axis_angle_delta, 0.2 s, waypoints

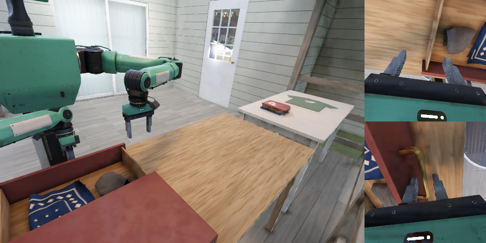R 330 29 860, 34 -1 -94, -94 1 -34, 30. L 507 257 1023, -1 0 -100, -1 -100 0, 75. Base. Camera 1081 -50 1391, -65 62 -44, 66 75 7

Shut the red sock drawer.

right position: 0.0 0.0 0.0; rotation: -0.70 0.71 0.01 0.1; gripper: 0.0
left position: 0.0 0.0 0.0; rotation: 0.30 -0.65 0.69 0.1
base: 0.0 0.0 0.0
